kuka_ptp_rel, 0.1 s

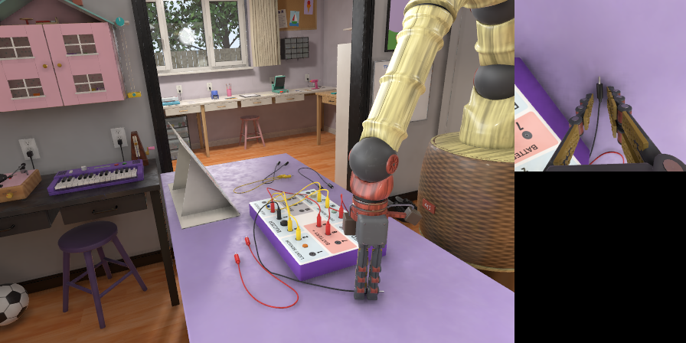R joints -32 31 36 80 0 32 44, 547 317 23, 1 0 -100, 21 98 0, 26. Torso joints 262. Base. Camera 799 846 490, -8 -94 -34, -99 10 -6

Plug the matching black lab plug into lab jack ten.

GRIP(9.8)
